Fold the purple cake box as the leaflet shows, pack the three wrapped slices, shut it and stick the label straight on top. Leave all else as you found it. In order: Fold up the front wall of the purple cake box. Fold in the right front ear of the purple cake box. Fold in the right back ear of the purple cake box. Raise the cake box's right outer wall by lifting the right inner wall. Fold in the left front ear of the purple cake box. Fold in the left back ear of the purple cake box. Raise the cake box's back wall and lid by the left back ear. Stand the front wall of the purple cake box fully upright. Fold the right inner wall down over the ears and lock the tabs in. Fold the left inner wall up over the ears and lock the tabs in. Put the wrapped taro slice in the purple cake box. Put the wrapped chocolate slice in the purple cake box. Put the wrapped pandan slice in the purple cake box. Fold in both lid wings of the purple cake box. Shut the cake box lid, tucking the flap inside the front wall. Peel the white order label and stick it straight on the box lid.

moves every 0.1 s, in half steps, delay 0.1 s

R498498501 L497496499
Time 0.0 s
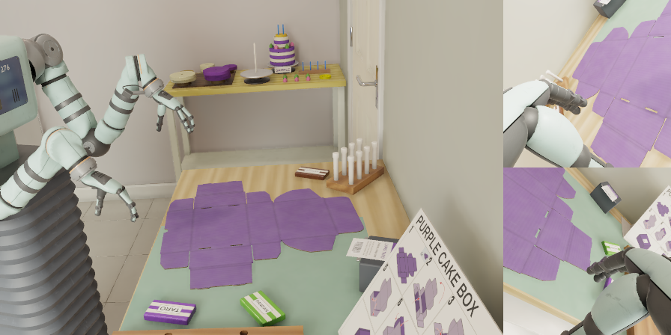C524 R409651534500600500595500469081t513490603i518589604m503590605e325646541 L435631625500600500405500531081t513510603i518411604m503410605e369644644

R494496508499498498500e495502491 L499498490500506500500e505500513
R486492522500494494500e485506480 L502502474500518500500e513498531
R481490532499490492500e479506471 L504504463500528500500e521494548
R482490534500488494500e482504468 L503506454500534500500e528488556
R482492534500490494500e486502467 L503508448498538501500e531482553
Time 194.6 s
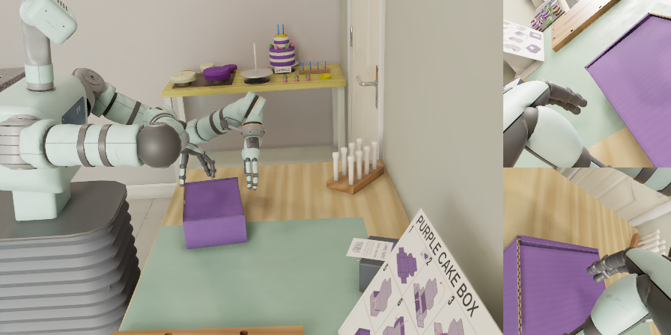C524 R452655587504599484569509572081t512490603i518589604m503589606e445598504 L487660592488599499487500599081t513511603i518411604m504411605e432643646

Re479612501
Re484572503
R498498501
hold
R496498501
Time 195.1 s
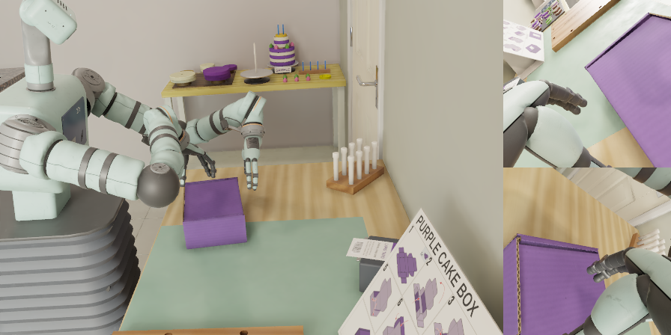C524 R452655587504599484569509572081t512490603i518589604m503589606e442620504 L487660591488599499487500599081t513511603i518411604m504411605e432643646

hold
hold
R517496475502508495500t500503501i500497501m500499499 L488486513501494491500t500496501i500502501m500501500
R537494449505518490500t500512501i500489501m500493499 L475474526503486484500t500488501i500511501m500507500
R551492434507526485500t500516501i500484501m500488499 L466474531503484484500t500483501i500516501m500512500
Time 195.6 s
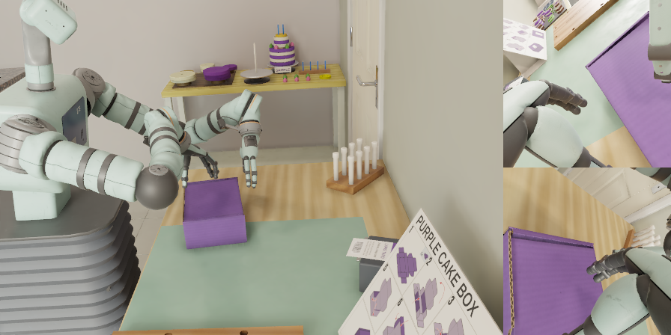C524 R455655583506599485573506569081t513491603i518588604m503589605e441620501 L486658594492600499483500599081t513509603i518412604m504411605e431644648

R560492424507530483500t500514500i500486500m500488500 L465480533502486487500m500512500
R563494419507532483500t500512500i500488500m500487500 L466488531502486493500t500488500i500511500m500512500
R563494419507532483500t500513500i500487500m500487500 L467494526500488500500t500494500i500505500m500512500e475518526
R563494421507532483500t500514500i500487500m500488500 L467498526500488500500t500494500i500505500m500507500
R563494421509532482500t500511500i500490500m500488500 L465498527500488500500i500504500m500505500
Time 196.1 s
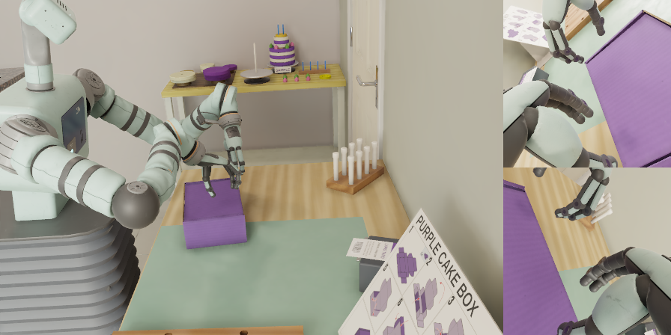C524 R473654562517598489589489545043t513512604i518566605m503570605e434621484 L477655602500600500470500595048t513491604i518430605m504429605e422650658

R563492421508530480500t500503500i500495500m500490500 L465496527501488502500t500497500i500502500m499500500
R562492421506530481500t500502500i500497500m500495500 L467496528501488502500t500493500i500504500m500502500
R562494421507532483500t500499500i500499500m500501500 L467498528500490500500t500499500i500501500m500501500
R562494421507532483500t500504499i500497499m501500500 L467498526500490500500t500496500i500504500m500503500
R563494421508532480500t500501500i500499500m500498500 L468498524501490502500t500503500i500499500m500501500e476510521
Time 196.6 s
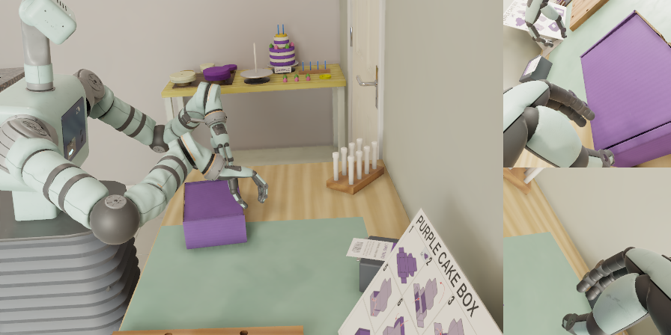C524 R492653540530595490595472515028t513519604i518558605m503561605e426622473 L467655610501600500459500591040t513485604i518434605m503432605e415653668

R562492423508532480500t500502500i500499500m500499500 L473498520501490502500m500501500
R562494421507532483500t501505499i500497499m500498499 L483498512
R564494423507530483500t500501500i499500500m500499500
R561494426507530483500t500504500i500498500m500498500e501502504
R557494432507528483500t500499501i500502501m500501501e507502508
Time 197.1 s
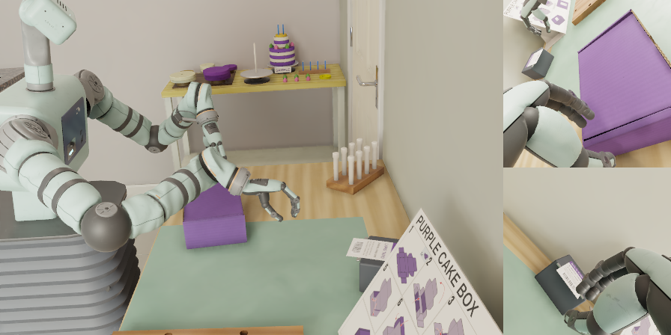C524 R510651518541590486589457485021t513523604i518555605m504558605e423623470 L463655613500600500454500589042t513488604i518434605m503433605e410654672

R543494447505522485500t500498500m500500501e508504510 L498496501
R527494467503514490500i500502500
R512494485501508496500t500498500m500499500
hold
hold
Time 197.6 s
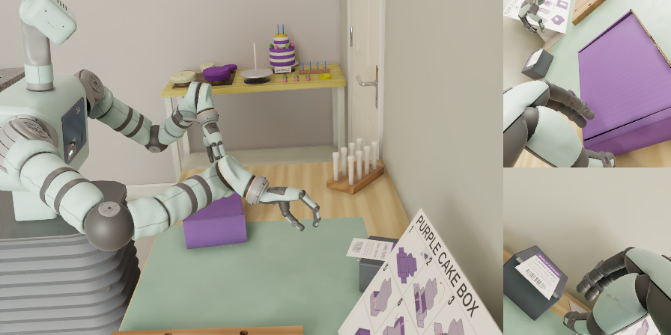C524 R519651507547587483581450470024t513521604i518557605m504558606e424624471 L463655613500600501454500589042t513488604i518434605m503433605e410654672

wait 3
R499498503
hold
hold
R496496501
hold
R505504502498500494500
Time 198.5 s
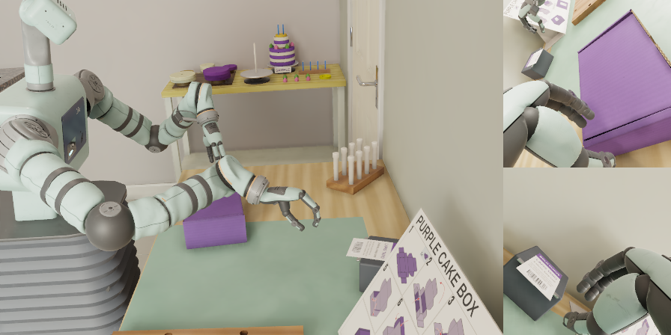C524 R519651508547587483581450470024t513521604i518557605m504558605e424624471 L463655613500600501454500589042t513488604i518434605m503433605e410654672

R519516506495500485500
R530530508491502475500
R538540512489502470500
R541544515487502469500
R541542513486502467500
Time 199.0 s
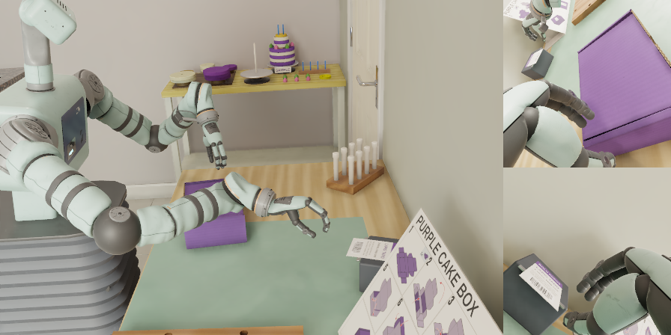C524 R526657509560577477572436472024t513521604i518557605m504558605e426630478 L463655613500600501454500589042t513488604i518434605m503433605e410654672

R537536510489502470500e522524562
R534526505493500479500
R532514500495500487500
R529506492
R526502489
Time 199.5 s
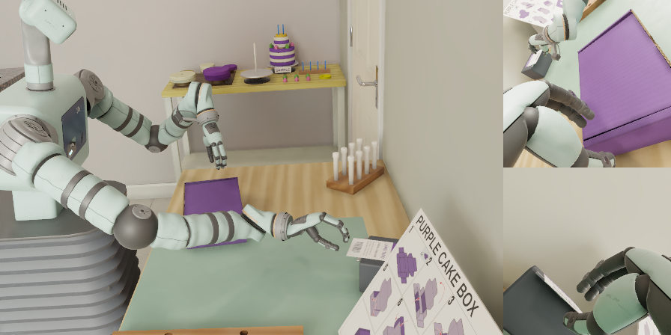C524 R538666511575559470555419478024t513521604i518557605m504558605e431636492 L463655613500600501454500589042t513488604i518434605m503433605e410654672

R524500490
R518500490
hold
hold
Rt500503500i500498500m500497500
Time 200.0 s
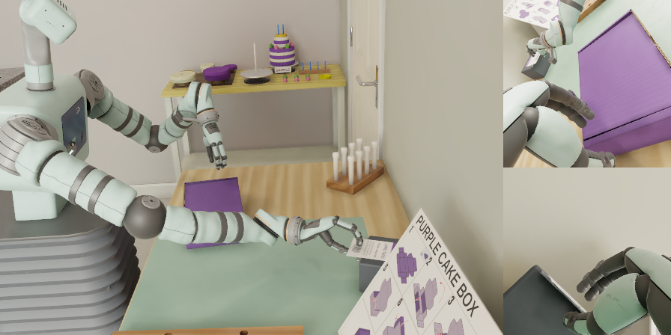C524 R544668509575559470554419478024t513521604i518557605m504558605e434635498 L463655613500600501454500589042t513488604i518434605m503433605e410654672

Rt500505500i500496500m500495500
Rm500495500
R498496501t500504500i500496500m500495500
Rt500504500i500496500m500494500
Rt500504500i500496500m500495500
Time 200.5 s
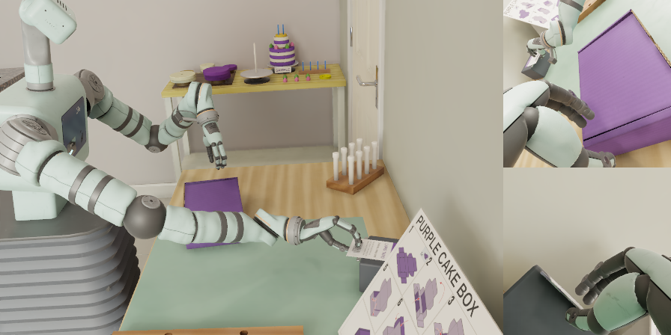C524 R544668509575559470555419478014t513526604i518553605m504552606e434635498 L463655613500600501454500589042t513488604i518434605m503433605e410654672

Rt500504500i500496500m500494500
Rt500504500i500496500m500494500
Rt500504500i500496500m500494500
Rt500504500i500495500m500499499
Ri500495500
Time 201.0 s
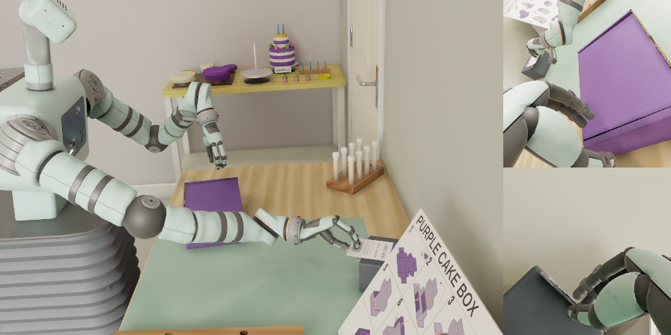C524 R544667509575559470554419478004t513529605i518547605m503546607e434635498 L463655613500600501454500589042t513488604i518434605m503433605e410654672

Rt500501500i500495500
Rt500506498i500498499m500495499
Rt501511496i499495497m500494498
R497494499t501516494i499493496m500493498
R494488500500500500500t501512496i499495498m500494498
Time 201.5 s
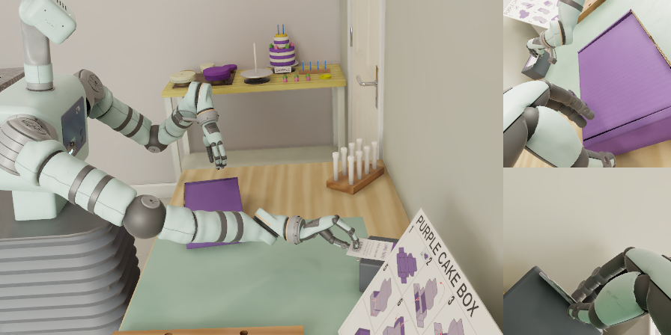C524 R544667509575559470554419478000t513532605i518544605m503545606e434635498 L463655613500600500454500589042t513488604i518434605m503433605e410654672

R488480502i500495497m501493497
R480468505t501509496i500493497m501493496
R474458509t501510496
R472452510
R470446511e493486468
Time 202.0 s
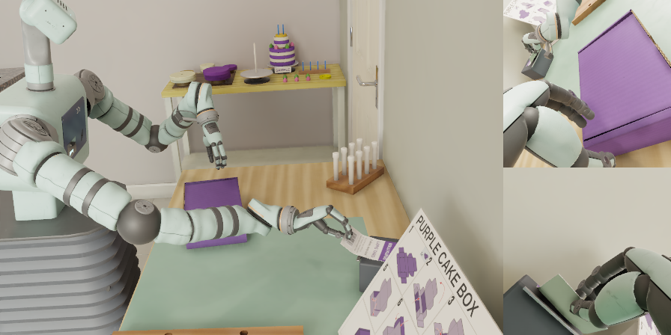C524 R540660510575559470554419478000t513534604i518543604m504542605e432634492 L463655613500600501454500589042t513488604i518434605m503433605e410654672

R465432514e491482463
R459420516e490484465
R464432513e493488475
R474452509e498490488
R487474505
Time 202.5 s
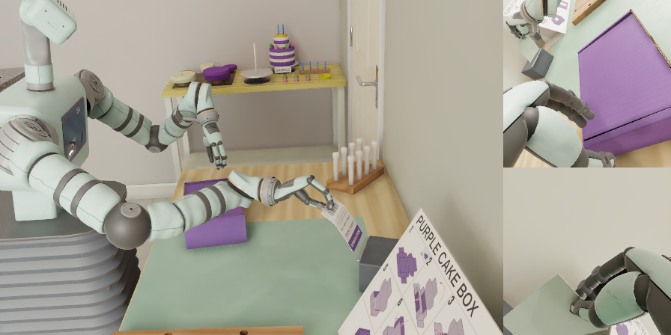C524 R531643514575559470555419478000t513534604i518543604m504542605e429630482 L463655613500600501454500589042t513488604i518434605m503433605e410654672

R496490501
hold
hold
hold
hold
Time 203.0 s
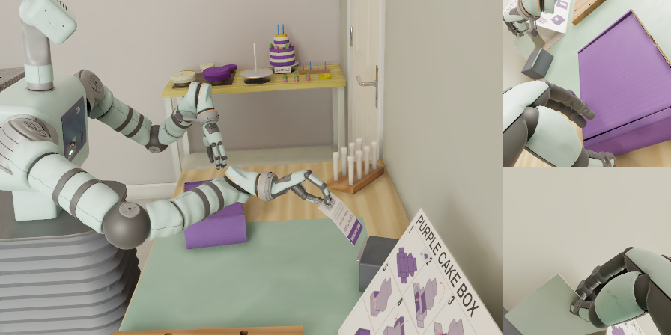C524 R530641514575559470554419478000t513534604i518543604m504542605e429630481 L463655613500600501454500589042t513488604i518434605m503433605e410654672

hold
R497496499
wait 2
B499501500
B491505502
B478511504
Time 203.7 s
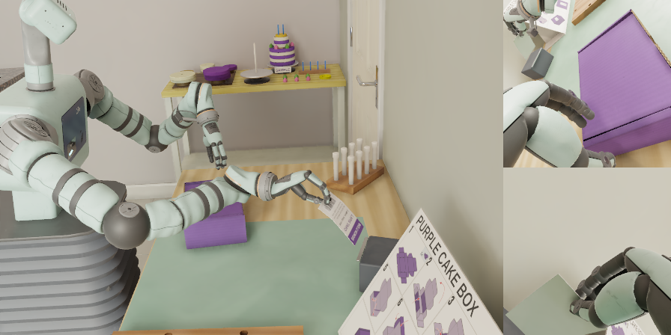C524 R530641514575559470554419478000t513534604i518543604m504542605e429630481 L463655613500600501454499589042t513488604i518434605m503433605e410654672

B467517505
B462520506
B466518506
B477512504
hold
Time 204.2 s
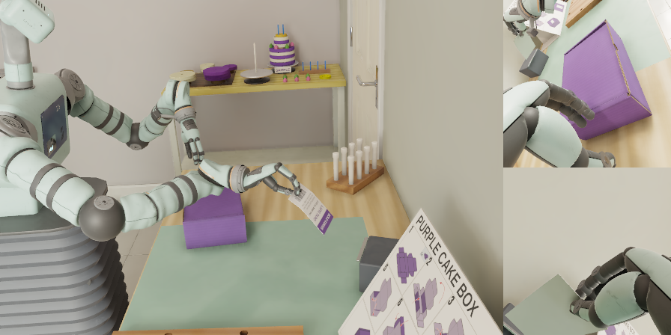C524 R513639527576558472554419479000t513534604i518543604m504542605e414630491 L444654625501600500452500588042t513488604i518434605m503433605e391654682

hold
R511510490
hold
hold
hold
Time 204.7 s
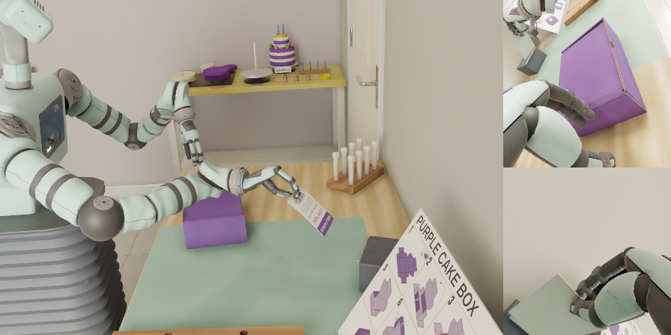C524 R514642527576559472555419479000t513534604i518543604m504542605e412630493 L445656624499600501452499588042t513488604i518434605m503433605e389654683

hold
hold
hold
hold
R474494522500494500500 L508496493
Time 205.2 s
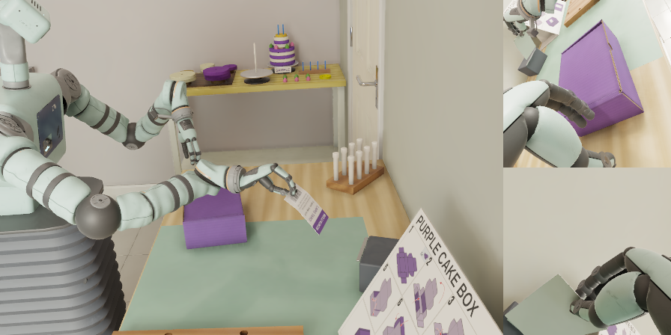C524 R513641528576559472555419479000t513534604i518543604m504542605e412630493 L444655625500600501452499588042t513488604i518434605m503433605e389654683

R447494544498486501500 L519496487
R435494557497482499500 L522496484
R428496566497480499500e485512488 L524496483500502500500
R425496571496478501500e488510491 L524498483
R423496571496478501500e488514496 L524498483
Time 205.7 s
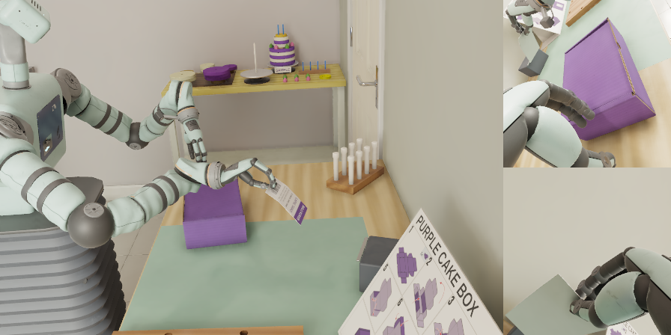C524 R499641540579558481557419487000t513534604i518543604m504542605e408633489 L449655622500600501453499588042t513488604i518434605m503433605e393653679

R423494571497478499500t499510497i499493497m500496499e490516501 L524498485
R423494571497478499500e493516505 L524496485499500498500
R423496571496478501500e497516510 L524496483
R423496571496478501500e498516513 L524496483499502498500
R423496571498478501500e500518519 L524498485
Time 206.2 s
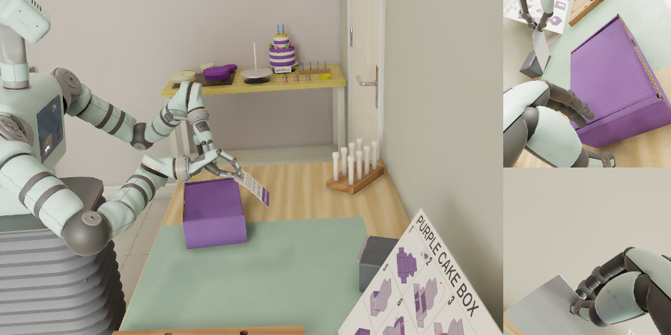C524 R479640559581558495559419502000t513534604i518543604m503543606e406637490 L456655617500600500453500588042t513488604i518434605m503433605e399652673

R424496569498478501500e502518523 L524496485
R429498565497480499500e504518524 L522496484
R441502555497484499500e503514522 L518496485
R463514534498490501500 L510498492
R484522514500494500500
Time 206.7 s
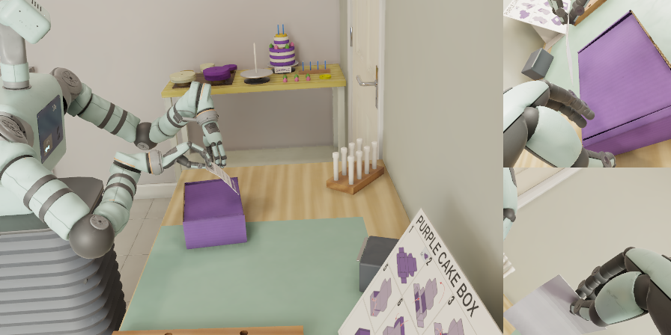C524 R459641577581558509557419515000t513534604i518543604m503543606e406642496 L463655613500600500454500589042t513488604i518434605m503433605e403650668

R493516505
L497496499
hold
hold
R500496500498504501500
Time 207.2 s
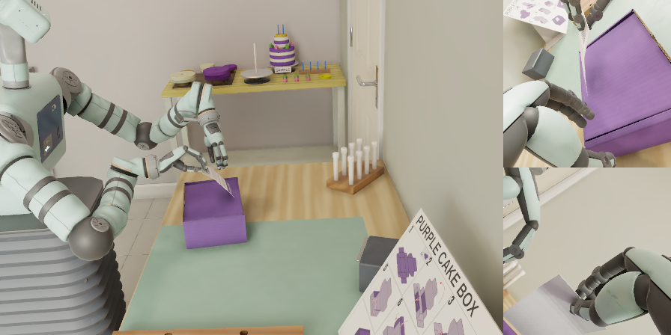C524 R457644579580558511557419516000t513534604i518543604m503543606e405644496 L464655613500600500454500589042t513488604i518434605m503433605e403649667

R500498500498506501500t500510496m501495497
R500498500500508500500
R502496499500508500500
R500496500
hold
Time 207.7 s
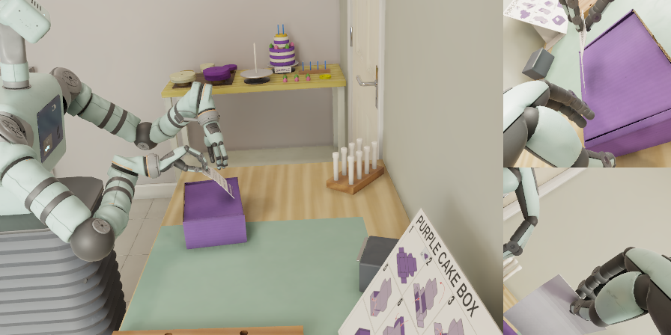C524 R458644579581559506558420514000t513534604i518543604m504542605e404646499 L464655613500600500454500589042t513488604i518434605m503433605e403649667

hold
R494504502
R491510503499500498500 L499498496
R490512501 L504498469
R489516500 L509500440
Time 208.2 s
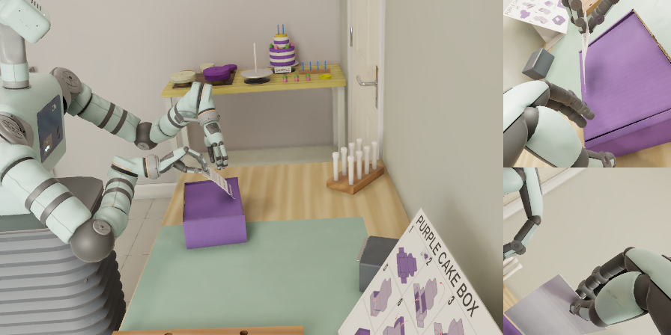C524 R457646580581559506558419514000t513534604i518543604m504542605e404647500 L464655612500600500454500589042t513488604i518434605m503433605e403650667

R484522497 L512502418e522494435
R480526496 L513504404e520492423
R478530497 L512510401e521484438
R478534499 L507518411e524474464
R483534500 L502524438e516480486
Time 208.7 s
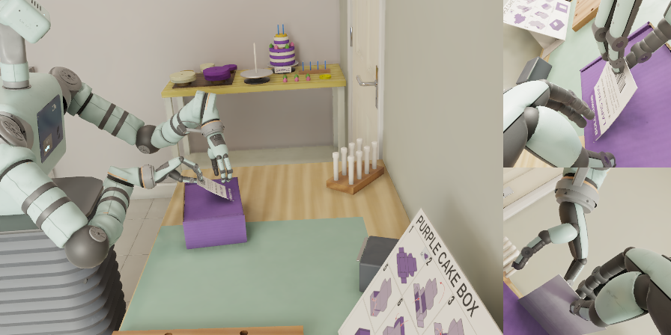C524 R453653579581558505557419514000t513534604i518543604m504542605e400651499 L468657590500600500454499589042t513488604i518433605m503433605e409647652

R487530500 L497530467e504496492
R492518503 L496530489
Rt500507497i499495498m500496498 L497524497e497506503
Rt500503499i500498499m500499499 L498514501e500500506
Rt501500500i500501500m500501500
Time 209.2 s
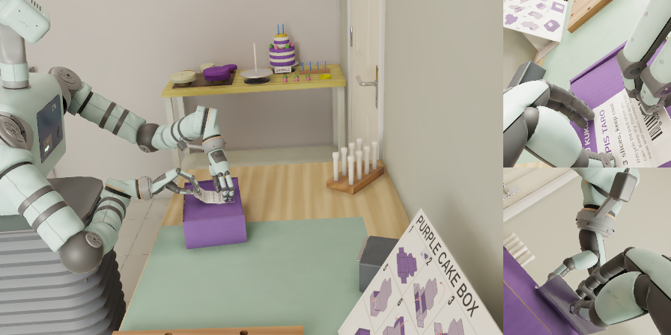C524 R451660579581558505557419514000t513534604i518543604m504542605e397653499 L468664580500600500454500589042t512489604i518434605m503434605e411645650

Rt500499500i500502500m500502500 Lm500499500
Ri500503500m500503500
Rt500498499i500503500m500503500
Rt500495499i500506500m500508500 Lt501498501m500498501
Rt500493499i500507501m500509500
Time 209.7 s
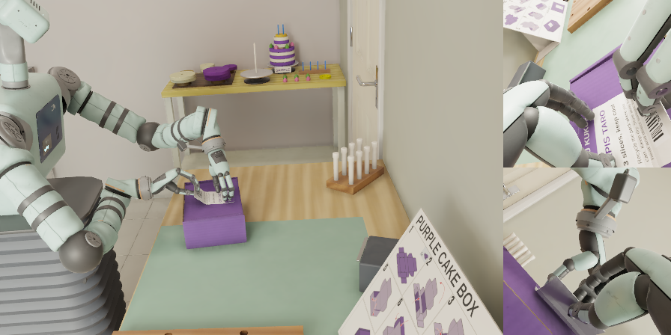C524 R451660579581558505557419514002t513530605i518545604m504545605e397653499 L468664580500600500454500589042t512489604i518434605m503434605e411644650

R497496499t500494499i500506501m499507500
Rt500496500i500504501 Li501499500
hold
Lm500498501
Ri500501500
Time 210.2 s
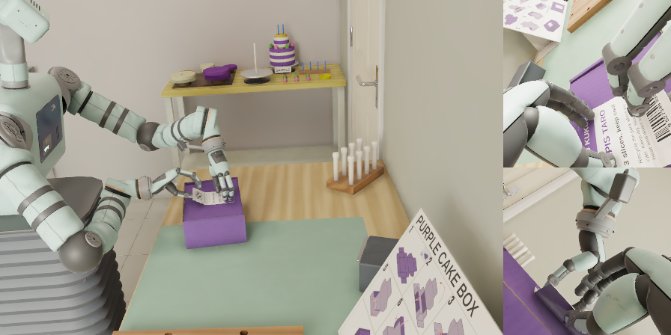C524 R451660579581558505557419514019t513522604i518553605m504553605e397653499 L468664580500600500454500589042t513488605i518434605m503434605e411644650

Rt499501500
Rt499502500
Lt500498500i499499501
R497498499498498501500t499502500 L496510501m500497502
R484498491498494501500t499502500e502488480 L490494501498496501500t501498499
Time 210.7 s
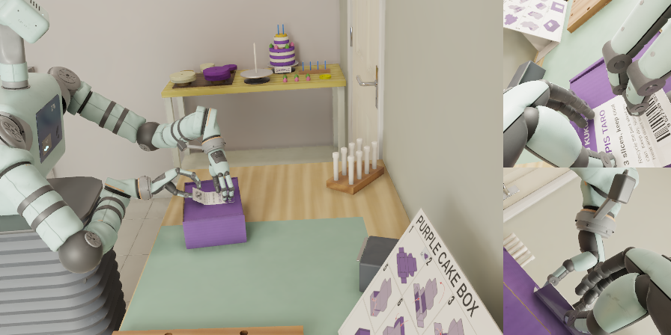C524 R450660579581558505557419514018t513523604i518554605m503553605e397653499 L468664580500600500454500589042t513488605i518433605m503434605e411644650

R472496480500490500500e496480463 L477480500498492501500
R469494471502488499500 L453478497500482500500t500500499m500499500
R472490461503486501500 L433488496499474498500t500502500i500501499m500501499
R486482435502480506500t499501499 L440502498497476499500m500502498
R501474411503476508500e481382386 L460510499498484501500m500502499
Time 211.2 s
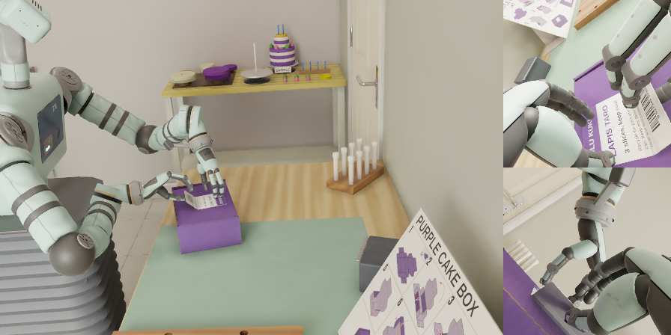C524 R445659573580559514556420519017t513524605i518554605m503553605e395647488 L459662580501600499443501582042t513487604i517433606m503432606e407648653

R507472400505476509500e468360390 L482518498
R508474402505476509500e449364410 L495522498
R505478424505482507500e452394441 L498514501
R501482449502488506500t499500500e461432467
R502492476t500500501e480468484 L499504504503508501500
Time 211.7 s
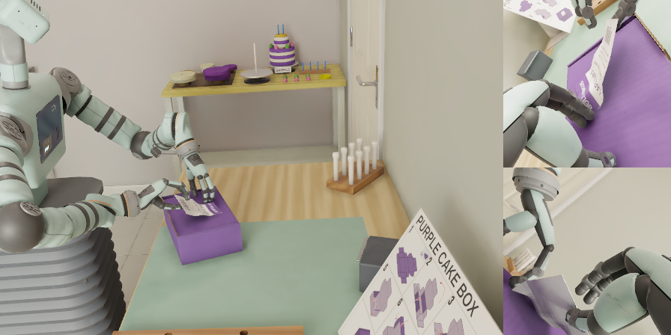C524 R445653549570564533557423528016t512525604i518554605m503553605e385614462 L454665579501600498437502578042t513487604i518433605m503433605e404653654

R502498495 L500494506503518501500t500501501
Rt500500501 L501480510501524502500
L498462518501522502500
L494446536501500502500
Rt501499500 L491440554500478500500
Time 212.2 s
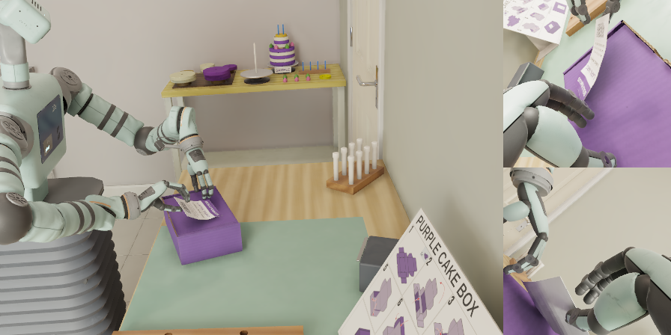C524 R446652546568565534557424530016t512525605i518554605m503553605e383610460 L454661581500600500450500586042t513488605i517433605m503434605e407649656

L492440562500470500500e506480540
L493446558501472502500e506478536
L496458544501478502500e508480529
L497472529500484500500
L496484514
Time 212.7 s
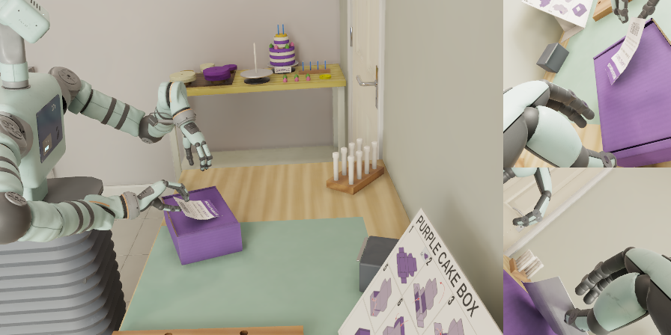C524 R446652546568564534557424530017t513524605i518554605m503553605e382610460 L452647595500600500432500573042t513488605i517433605m503434605e409643667

R498496501 L498492505
Rt500500499
hold
hold
hold
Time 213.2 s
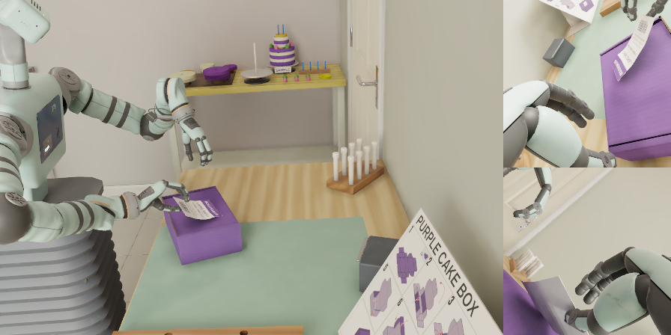C524 R446652546568564534557424529017t513524604i518554605m503553605e382610460 L452645597500600500429500571042t513488605i517433605m503434605e409642668

R499498503
Rt500501500 L497498503
R499496503
hold
Rt500500501
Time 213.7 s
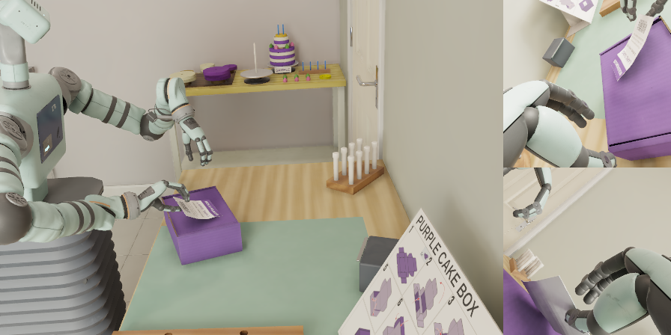C524 R446652546568564534557424529016t513524604i518554605m503553605e383610460 L452645597500600500429500571042t513488605i517433605m503434605e409642668

hold
Rt500499500i500497500m500497500 L491500499500498500500
Rt500499500i500496500m500496500 L466504488500494500500
Ri500496500m500496500 L440510479502488499500
Rt500499500i500495500m500495500 L418516471502482499500e492518488
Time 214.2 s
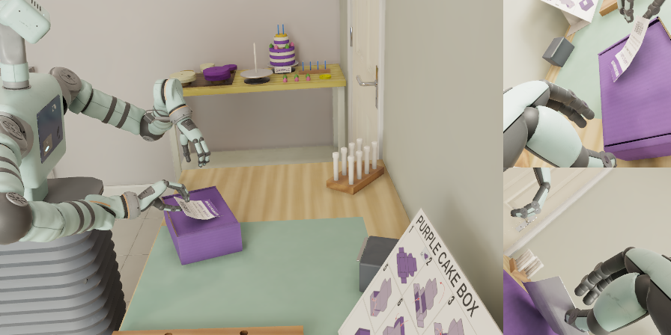C524 R446652546568565534557424530015t513524604i518552605m503551605e383610460 L449646596500600500428500569042t513488605i517433605m503434605e409643668

Ri500495500m500495500 L405520465500480500500e492520477
Ri500495500m500495500 L405520463500480500500e497514473
Ri500495500m500495500 L405520463500480500500e503508465
Rt500502500i500498500m500500499 L405522463501482502500e504506456
R499496503t500506499i500498499m500500499 L413532465499482503500e499512454
